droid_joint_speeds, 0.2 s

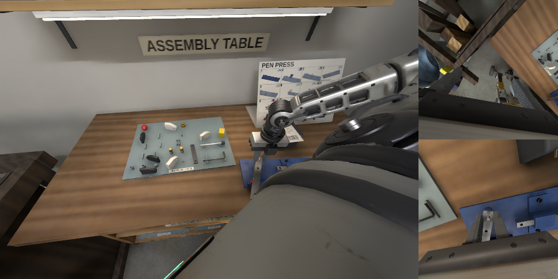R joints 28 105 -67 133 -107 54 75, 222 -390 901, 0 0 -100, -61 -79 0, 23. L joints -26 134 36 81 128 -97 17, 437 362 1250, 0 0 -100, 0 -100 0, 110. Torso joints 474. Base. Head -38 48. Camera 102 -49 1345, 53 -41 -74, -62 -79 0

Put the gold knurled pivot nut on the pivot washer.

[0.05, 0.10, 0.07, 0.06, 0.14, 0.05, -0.06, 0.73, 0.00, -0.01, 0.00, 0.00, 0.00, 0.00, 0.00, 0.00, 0.000, 0.000, 0.000, 0.00, 0.00, 0.00]
